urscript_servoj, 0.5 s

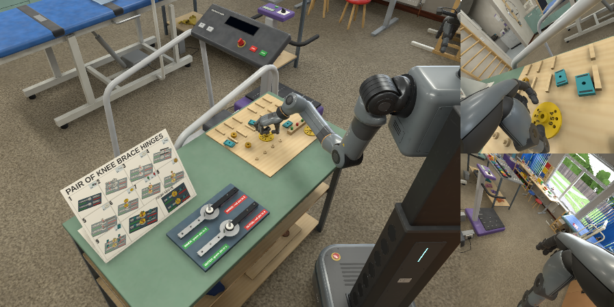R joints 86 79 -53 120 -102 99 -102, 472 -154 476, 0 -1 -100, 94 -34 0, 96, tips 17 -13 122, 29 106 123, 6 107 125, -18 107 121. L joints 3 3 17 86 -34 -77 73, 450 496 34, 0 1 -100, -8 -100 -1, 26, tips 17 -17 107, 27 -75 109, 6 -44 75, -13 -40 66. Torso joints 769. Base. Camera -823 680 1142, 72 -1 -70, -1 -100 0
servoj([1.5033, 1.3767, -0.9207, 2.0986, -1.7869, 1.7319, -1.7870]) # right
rq_move(0) # right
set_thumb([0.017, -0.013, 0.122]) # right
set_index([0.029, 0.106, 0.123]) # right
set_middle([0.006, 0.107, 0.125]) # right
set_ring([-0.018, 0.107, 0.121]) # right
servoj([0.0455, 0.0457, 0.3014, 1.5039, -0.5908, -1.3355, 1.2788]) # left
rq_move(186) # left
set_thumb([0.017, -0.017, 0.107]) # left
set_index([0.027, -0.075, 0.109]) # left
set_middle([0.006, -0.044, 0.075]) # left
set_ring([-0.013, -0.040, 0.066]) # left
set_torso([0.769])
set_base([0.000, 0.000, 0.0000])

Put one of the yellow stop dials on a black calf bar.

servoj([1.5012, 1.3797, -0.9204, 2.0994, -1.7866, 1.7295, -1.7883]) # right
servoj([0.0214, 0.1153, 0.2237, 1.4488, -0.5331, -1.3202, 1.3688]) # left
rq_move(211) # left
set_thumb([0.017, -0.022, 0.108]) # left
set_index([0.026, -0.066, 0.109]) # left
